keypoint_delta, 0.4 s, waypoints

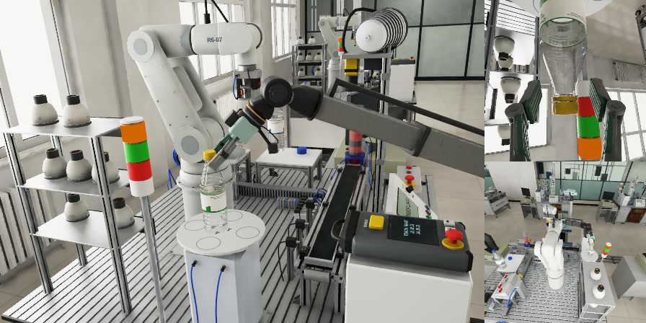R -89 318 939, -71 70 -6, 8 0 -100, 58. Base. Camera 839, -2 33 94, 100 6 0

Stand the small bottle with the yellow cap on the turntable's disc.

R520481502500500505501500496 B500500500
